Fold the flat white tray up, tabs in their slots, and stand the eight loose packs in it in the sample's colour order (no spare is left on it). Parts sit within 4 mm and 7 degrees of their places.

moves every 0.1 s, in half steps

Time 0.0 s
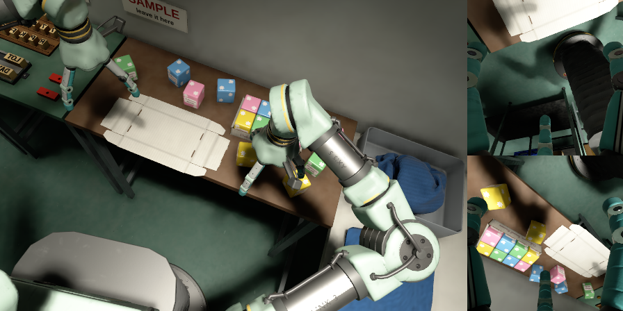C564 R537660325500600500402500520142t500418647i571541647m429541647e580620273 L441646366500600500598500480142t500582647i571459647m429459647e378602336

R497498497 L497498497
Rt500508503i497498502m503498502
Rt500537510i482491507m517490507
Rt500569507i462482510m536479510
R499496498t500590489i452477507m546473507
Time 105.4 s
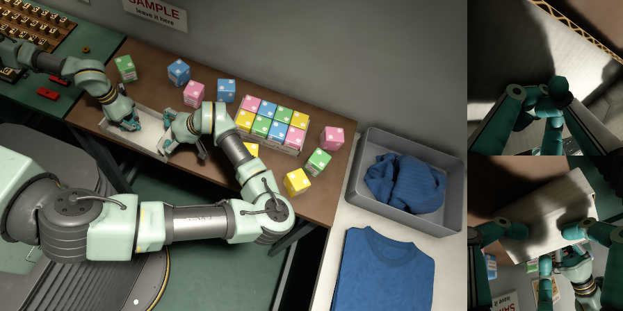C564 R475710371448582525415450485044t500469633i527514632m474515632e536658294 L445727384539590483578477558035t500468598i484508623m515521606e353670408

R491528501451572505500 Lm483483420
R494530499455562495500i499502501 Lt500524532m485483421
R496532498459552483500m500496499 Li531472406m486485421
R497538499464538473500i501503502m500493499 Lt500524532m484483420
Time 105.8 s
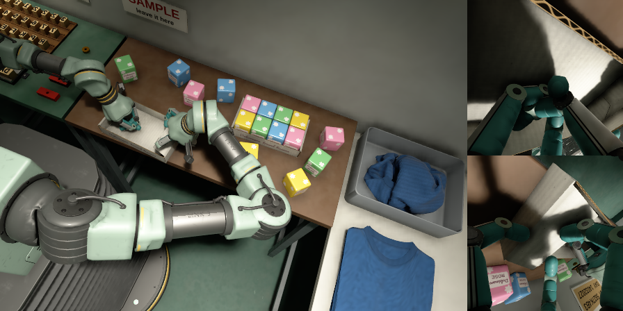C564 R474713371455587522417450525044t500472631i524513631m476525634e535660298 L445727384539590483578477558035t500467599i484508623m515521606e353670408

R499540498468528464500m499489498 Lt500524531m486484421
R502542499473516460500i502503503m498486498 Lt500521529m487485421
R505542497476510458500i503503504m497483497 Lt500520527m484484420
R507532496477504460500t500497503i503502503m498492499 Lt500522528m487484421
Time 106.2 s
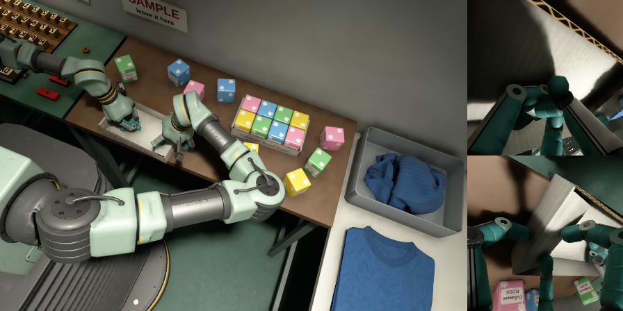C564 R474719371474596512413471540043t500470633i525516632m475515632e533660309 L445727384539590483578477558035t500467600i484508623m515521606e353670408

R511514491476504461500t500499500i502500502m499498500 Lt500524530m487485421
R512504485468508468500t500500499i500499500m498499502 Lm485484420
R510498482462514477500t500499500i501499499m497500502 Lm488485421
R506494480455516485500t500499500m497500501 Lm486484420
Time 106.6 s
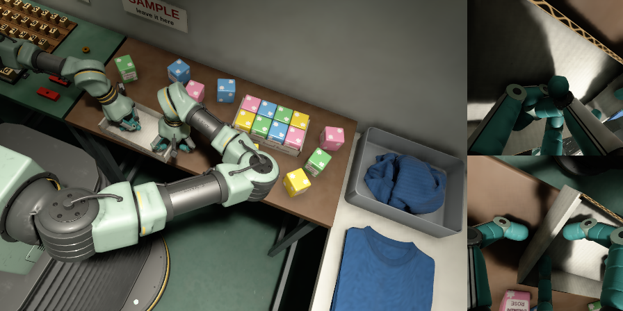C564 R476720369491600499411493545046t500469632i527516634m473515633e530657319 L445727384539590483578477558035t500468599i484508623m515521606e353670408

R503490479451516493500t500497502i502500501m496500502 Lt500521531m488484420
R502488477451512500500m497499502 Lt500520530m488485421
R501484478454510505500t500496504i504502504m496498505 Lt500521530m485484420
R502482485459506509500m497495505 Lm486484421
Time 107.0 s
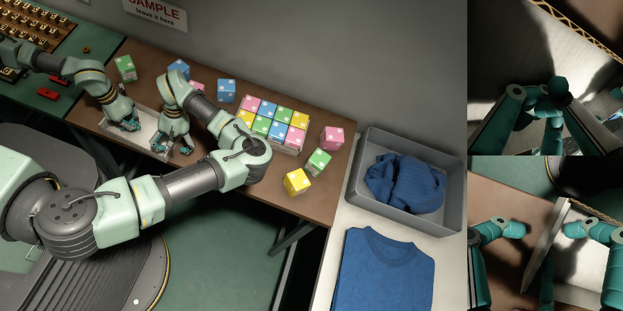C564 R477718366493597476414506551055t500466635i529517635m468523636e526654327 L445727384539590483578477558035t500467599i484508623m515521605e353670408

R504482488464504511500t500497504i504502505m497495507 Lm486485421
R506482494470500512500t500498503m498493505 Lm483484420
R508484497474500511500t500497504i503502505m498492506 Lt500522530m485484421
R508484497479498511500t500497503 Lt500522529m485485421
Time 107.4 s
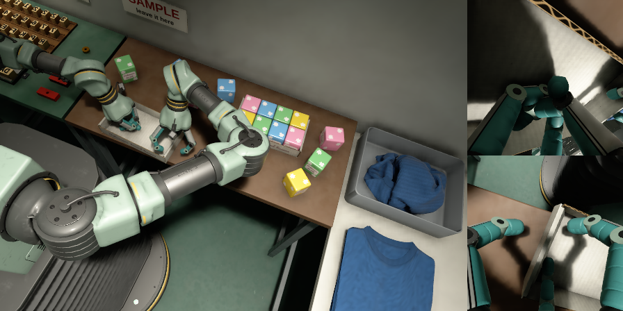C564 R477715364487591461414509550065t500463640i534519641m463526643e525652331 L445727384539590483578477558035t500467599i484508623m515521605e353670408

R507488500484498508500t500496504i503502504m498490504 Lt500522529m482483420
R509492499490498506500m499489503 Lt500521528m485484422
R507494500495498503500t500497502m500487501 Lt500524531m483483420
R507498500m501486499 Lt500520528m485483421
